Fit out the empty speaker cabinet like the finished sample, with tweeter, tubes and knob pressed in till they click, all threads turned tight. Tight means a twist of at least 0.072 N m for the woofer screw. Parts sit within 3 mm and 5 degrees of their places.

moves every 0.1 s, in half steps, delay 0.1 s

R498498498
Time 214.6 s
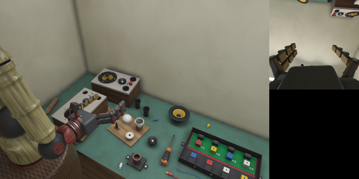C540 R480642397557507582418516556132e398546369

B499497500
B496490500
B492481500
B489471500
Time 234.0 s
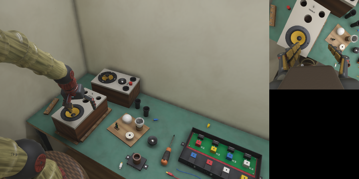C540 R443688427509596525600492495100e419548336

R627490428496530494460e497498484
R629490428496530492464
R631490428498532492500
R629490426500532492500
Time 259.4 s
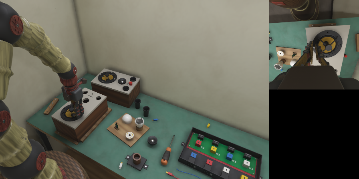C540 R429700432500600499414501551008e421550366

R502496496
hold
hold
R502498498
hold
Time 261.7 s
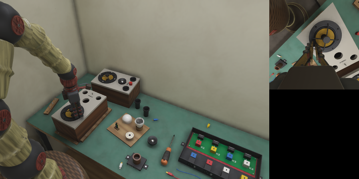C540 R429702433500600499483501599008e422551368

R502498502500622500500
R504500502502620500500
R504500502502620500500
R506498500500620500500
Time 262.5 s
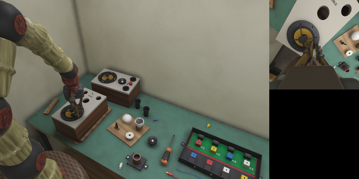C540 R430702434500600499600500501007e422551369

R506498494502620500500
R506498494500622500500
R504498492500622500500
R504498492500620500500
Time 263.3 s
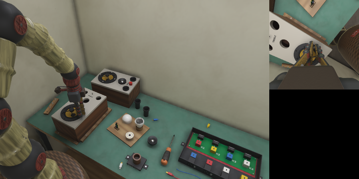C540 R431702433500600499497499400007e423551369

R498498492502622500500
R496498494502622500500
R496498494500620500500
R496498496500612500511
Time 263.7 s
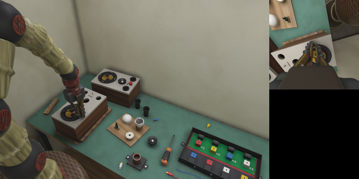C540 R431702432500600499422500438007e422550368

R498498496500574500500
hold
R500498498
R500500498500500500500
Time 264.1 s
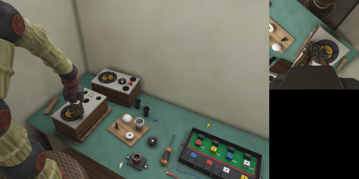C540 R430702432500600499401500487013e422550368

hold
hold
hold
R496480500514480497500
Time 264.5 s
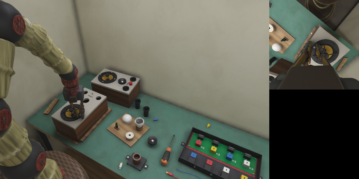C540 R430702432500600499401500487018e422550368

R490462508528456493500
R475450515530436491500e485482427
R461454526523424489500e486490455
R442468545515418489500e486498491
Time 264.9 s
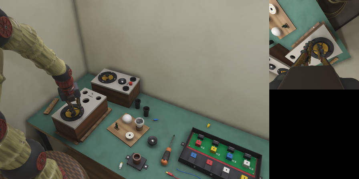C540 R426694435502598518414511449019e419547355

R425480561509416488500
R415488566507416488500
R411490564505416488500
R411490562505418488500
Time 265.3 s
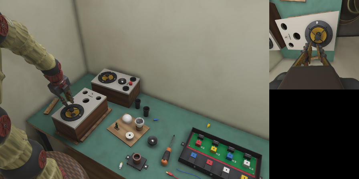C540 R411692447499597522453519414019e417547358

R411492564507418488500
R411498564507418488500
R411504564505418488500
R413512564503418488500
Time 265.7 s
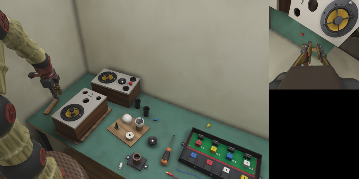C540 R391692462494597523518524405019e410552372

R417522560501418486500
R428542551493416486500
R440560541483418485500
R457580532478430489500
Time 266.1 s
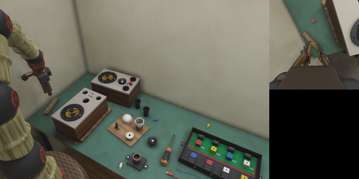C540 R377698473493598516565517426019e404558384

R469590523480446491500
R479588511488470495500
R486574507
R492552504502498502500
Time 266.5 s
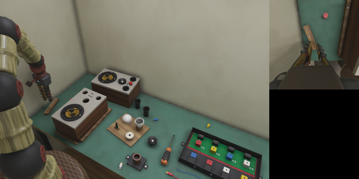C540 R370717478496600501586504450019e396573403

R494534500
R496520500
R498514500
R500506500
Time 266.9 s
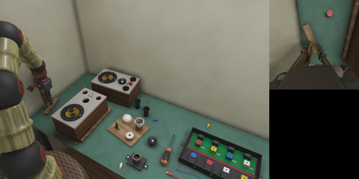C540 R369725479495600502587505450019e394579407

R500500498
R500498498
hold
hold
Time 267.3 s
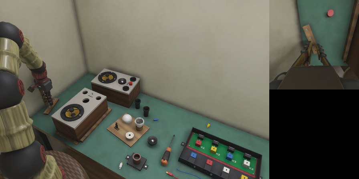C540 R369725479495600502587505450019e394579408

hold
R496506500
R494518502
R494522502
R496518500
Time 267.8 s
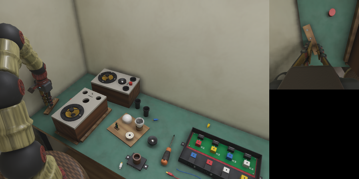C540 R368729480495600502587505450019e393582410

R498512498
R500510496
hold
hold
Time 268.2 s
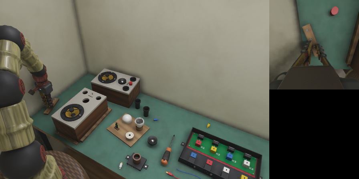C540 R368732480495600502587505450019e393584411

R500496498500500500482
hold
hold
hold
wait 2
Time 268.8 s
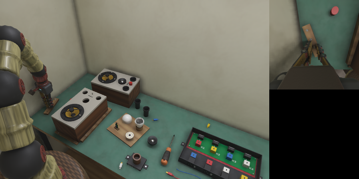C540 R368732480495600502587505450011e393584411

hold
hold
hold
hold
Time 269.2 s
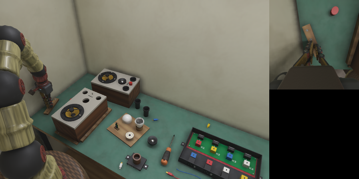C540 R368732480495600502587505450008e393584411

hold
hold
R500492498
R500488498
R502482496
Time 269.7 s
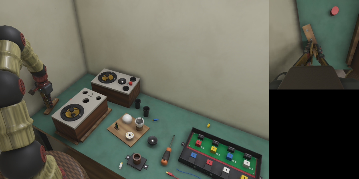C540 R368731480495600502587505450008e393583410

R502476496
R502464496
R500452498
R500442498
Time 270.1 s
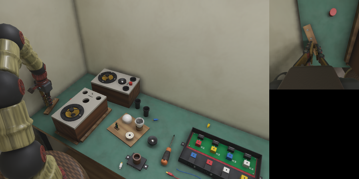C540 R368726480495600502587505450008e394579408

R500436496
R500434496
R500434496
R500432498
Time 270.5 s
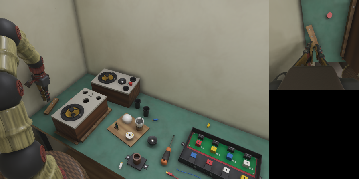C540 R368715480495600502587505450008e395574404

R500432498502496500500
R502434496510476500500
R506434492522452501500
R515438485532428497500
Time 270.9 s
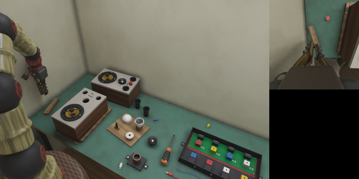C540 R368702480494600505590507456008e397567397

R525444475538410492500
R535460468535404484500
R542472462529404477500
R544486460519404471500
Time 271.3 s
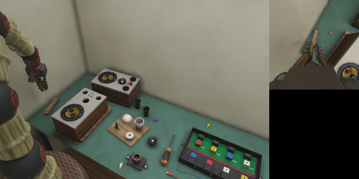C540 R374691475490596526597504524008e404555378

R546492458513404469500
R546494456510404466500
R548494454510404466500
R548496454508404464500
